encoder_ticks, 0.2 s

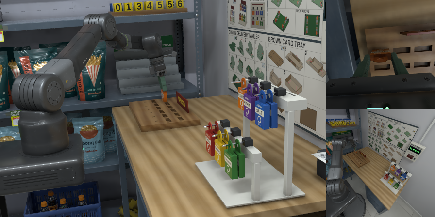R joints -56 74 25 -9 75 58, 569 588 91, 18 0 -98, 0 -100 0, 48. Torso joints 525. Base. Camera 200 -1248 504, 19 95 -27, 98 -21 -6
1408,2890,2336,1948,2904,2711,48,525,0,0,2048

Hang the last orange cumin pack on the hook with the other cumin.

1408,2891,2335,1948,2905,2711,48,525,0,0,2048
